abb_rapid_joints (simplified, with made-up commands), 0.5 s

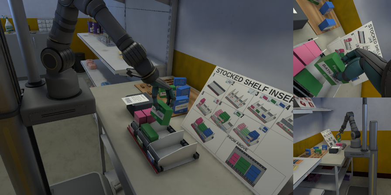R joints 40 18 -16 113 56 29 -104, 372 -335 156, -5 -26 -96, 100 0 -5, 29, tips 12 17 105, 17 59 105, 3 59 106. Torso joints 578. Base. Camera 45 -867 495, 40 81 -44, 90 -43 3
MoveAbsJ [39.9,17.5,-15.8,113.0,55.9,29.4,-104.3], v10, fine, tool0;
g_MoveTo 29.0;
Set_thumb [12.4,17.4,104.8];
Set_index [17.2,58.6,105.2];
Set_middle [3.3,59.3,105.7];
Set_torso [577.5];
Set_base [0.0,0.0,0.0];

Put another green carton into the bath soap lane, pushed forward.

MoveAbsJ [43.5,24.5,-11.9,113.2,65.1,26.0,-115.3], v80, fine, tool0;
g_MoveTo 14.3;
Set_thumb [12.2,26.5,103.3];
Set_index [17.0,53.8,104.2];
Set_middle [3.5,55.9,104.7];
